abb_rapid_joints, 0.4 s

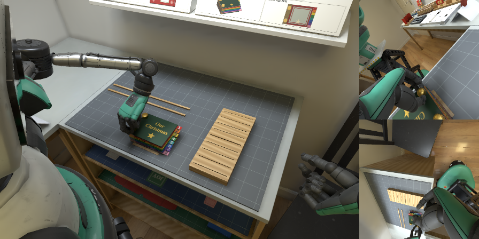R joints 60 66 -52 105 -69 67 -51, 500 -152 237, 18 97 -13, 1 -14 -99, 6, tips 15 32 124, 15 63 126, 7 44 74, -10 40 66, -21 39 60. L joints 67 73 -78 106 104 -105 -135, 316 332 69, 0 -1 -100, 98 19 0, 15, tips 16 -32 124, 24 -62 125, 6 -62 125, -9 -41 58, -21 -41 53. Torso joints 283. Base. Camera 142 -237 667, 38 59 -71, 81 -59 -6
T_ROB_R: MoveAbsJ [60.4,66.0,-51.5,104.7,-68.6,67.2,-51.3], vmax, fine, tool0;
T_ROB_R: g_MoveTo 6.2;
T_ROB_R: Set_thumb [15.0,32.0,123.9];
T_ROB_R: Set_index [15.2,62.6,125.6];
T_ROB_R: Set_middle [6.6,43.8,74.1];
T_ROB_R: Set_ring [-9.7,40.2,65.8];
T_ROB_R: Set_little [-21.1,38.8,59.9];
T_ROB_L: MoveAbsJ [67.4,72.9,-77.9,106.1,104.5,-105.0,-135.2], vmax, fine, tool0;
T_ROB_L: g_MoveTo 15.3;
T_ROB_L: Set_thumb [16.0,-31.6,123.7];
T_ROB_L: Set_index [23.5,-61.7,125.1];
T_ROB_L: Set_middle [6.2,-62.1,124.7];
T_ROB_L: Set_ring [-9.5,-40.9,57.7];
T_ROB_L: Set_little [-21.4,-40.7,52.9];
Set_torso [282.6];
Set_base [0.0,0.0,0.0];

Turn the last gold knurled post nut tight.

T_ROB_R: g_MoveTo 6.4;
T_ROB_R: Set_thumb [15.1,32.4,124.0];
T_ROB_R: Set_index [15.2,62.1,125.4];
T_ROB_R: Set_middle [6.6,43.9,74.2];
T_ROB_R: Set_ring [-9.7,40.2,65.4];
T_ROB_R: Set_little [-20.8,38.7,59.9];
T_ROB_L: MoveAbsJ [67.3,70.1,-77.9,107.9,98.3,-110.5,-143.7], vmax, fine, tool0;
T_ROB_L: g_MoveTo 18.0;
T_ROB_L: Set_thumb [16.3,-29.5,123.8];
T_ROB_L: Set_index [23.4,-63.6,125.1];
T_ROB_L: Set_middle [6.2,-63.1,124.7];
T_ROB_L: Set_ring [-9.6,-40.7,58.0];
T_ROB_L: Set_little [-21.4,-39.7,53.8];
